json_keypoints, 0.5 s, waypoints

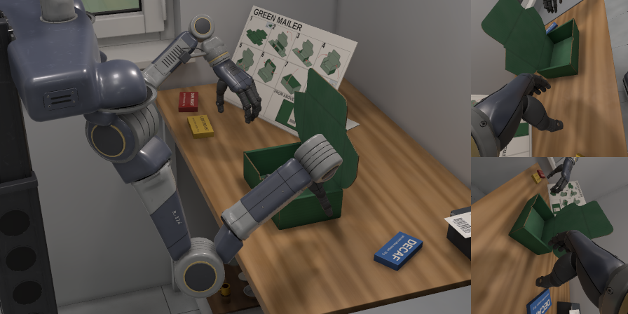R 497 -210 932, 38 6 -92, 22 96 16, 80, tips 15 -1 125, 21 94 125, 4 94 126, -13 94 122, -27 94 107. L 497 244 921, 4 1 -100, -46 89 -1, 80, tips 15 1 124, 21 -94 125, 4 -94 126, -12 -94 122, -27 -94 107. Base. Camera -191 -1319 1769, 35 79 -50, 91 -41 0
{"right": {"points": [451.7, -217.6, 1042.9, 486.3, -258.2, 924.4, 508.4, -162.4, 939.8], "thumb": [14.8, -0.6, 124.7], "index": [21.4, 94.4, 125.3], "middle": [3.8, 93.7, 125.6], "ring": [-12.7, 94.4, 122.1], "little": [-27.3, 94.3, 107.3]}, "left": {"points": [492.9, 243.5, 1040.7, 474.3, 288.6, 920.3, 520.6, 200.2, 921.4], "thumb": [14.9, 0.7, 124.2], "index": [21.2, -93.9, 125.1], "middle": [4.0, -94.2, 125.6], "ring": [-12.4, -93.9, 121.8], "little": [-27.5, -94.1, 107.4]}, "base": [0.0, 0.0, 0.000]}

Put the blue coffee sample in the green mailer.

{"right": {"points": [471.7, -254.0, 1037.8, 490.5, -285.0, 913.0, 552.0, -213.2, 944.1], "thumb": [14.9, -0.7, 124.7], "index": [21.4, 94.6, 125.3], "middle": [3.9, 94.0, 125.6], "ring": [-12.7, 94.1, 122.0], "little": [-28.0, 96.2, 106.7]}, "left": {"points": [484.5, 300.8, 1037.2, 452.9, 337.9, 916.7, 521.6, 265.4, 917.8], "thumb": [15.0, 1.0, 124.2], "index": [21.2, -94.2, 125.0], "middle": [4.1, -93.9, 125.3], "ring": [-12.4, -94.6, 121.5], "little": [-27.8, -95.7, 106.3]}, "base": [0.0, -0.1, 0.000]}
